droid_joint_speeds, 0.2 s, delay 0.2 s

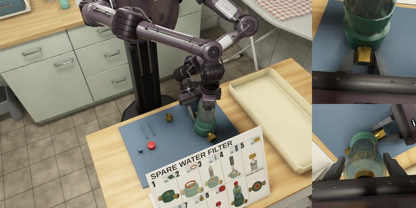R joints 110 -10 -122 66 -65 32 105, 528 67 160, 0 -1 -100, -88 47 0, 82. L joints 56 37 -113 113 34 -75 -104, 465 68 28, 77 1 -64, 1 -100 0, 40. Torso joints 758. Base. Camera 1099 -322 1046, -60 19 -78, 38 92 -7

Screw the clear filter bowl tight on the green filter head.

[0.00, -0.01, -0.01, -0.01, -0.01, 0.00, -2.10, 0.25, 0.00, 0.00, 0.00, 0.00, 0.00, 0.00, 0.00, 0.71, 0.001, 0.000, 0.000, 0.00]
